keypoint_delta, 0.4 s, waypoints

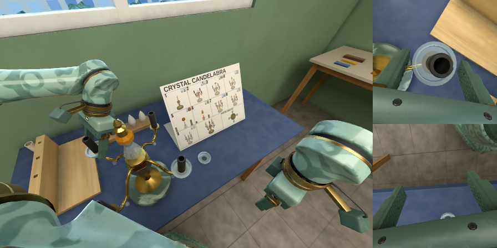R 222 386 107, 1 100 0, -78 1 -62, 87. L -278 361 227, -30 88 -37, -78 0 63, 68. Base. Head 21 48. Camera 563, 0 74 67, 100 0 0

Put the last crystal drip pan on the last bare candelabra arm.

R500500500 L500494499497500504504500498 B500500500
